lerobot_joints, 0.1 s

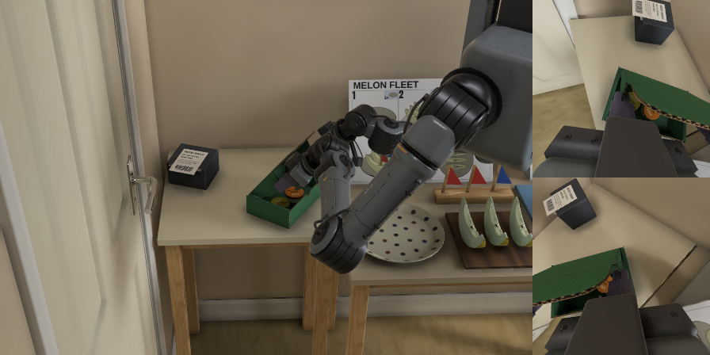R joints 8 2 -44 99 44 -63 -2, 528 -26 122, 67 6 -74, 2 -100 -6, 2. L joints 22 36 -59 111 11 -76 67, 509 148 124, 66 9 -74, 21 -98 7, 2. Torso joints 470. Base. Camera -412 1426 1289, 49 -65 -59, -80 -60 0
{"right_j1.pos": 8.2, "right_j2.pos": 1.6, "right_j3.pos": -43.6, "right_j4.pos": 99.1, "right_j5.pos": 44.5, "right_j6.pos": -62.9, "right_j7.pos": -1.6, "right_grip.pos": 2, "left_j1.pos": 22.1, "left_j2.pos": 36.0, "left_j3.pos": -59.4, "left_j4.pos": 111.4, "left_j5.pos": 10.6, "left_j6.pos": -75.8, "left_j7.pos": 67.3, "left_grip.pos": 2, "t1.pos": 470.1, "forward.pos": 0.0, "left.pos": 0.0, "turn_left.pos": 0.0}

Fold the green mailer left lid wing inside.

{"right_j1.pos": 4.6, "right_j2.pos": 2.8, "right_j3.pos": -43.7, "right_j4.pos": 99.6, "right_j5.pos": 41.6, "right_j6.pos": -55.0, "right_j7.pos": 0.7, "right_grip.pos": 0, "left_j1.pos": 34.6, "left_j2.pos": 40.0, "left_j3.pos": -82.0, "left_j4.pos": 110.6, "left_j5.pos": 27.4, "left_j6.pos": -73.2, "left_j7.pos": 68.9, "left_grip.pos": 0, "t1.pos": 470.0, "forward.pos": 0.0, "left.pos": 0.0, "turn_left.pos": 0.0}
